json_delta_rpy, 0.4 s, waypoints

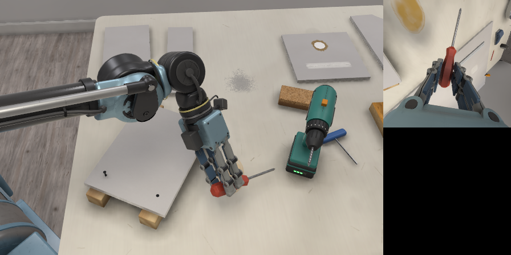R 601 506 161, 58 -10 -81, 81 2 58, 29. Camera 825 141 848, -42 48 -77, 75 66 0

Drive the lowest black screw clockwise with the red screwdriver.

{"arm": {"position": {"x": -20.1, "y": -21.5, "z": 19.7}, "rotation": {"roll": -18.9, "pitch": -4.5, "yaw": 16.5}, "grip": 0.00}}
